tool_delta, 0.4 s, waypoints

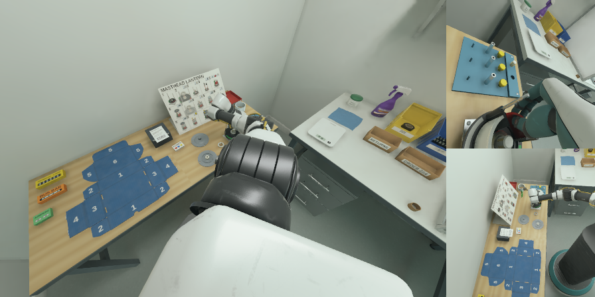R 103 662 648, 8 99 -7, 99 -7 13, 0, tips 15 41 124, 23 54 125, 6 55 125, -10 43 56, -22 42 51. Base. Head -69 54. Camera 1553, 0 81 59, 100 0 0

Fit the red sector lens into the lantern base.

R500500500500500500504t500497500i500503500m500503500r500500500l501499501 B500500500 E500500
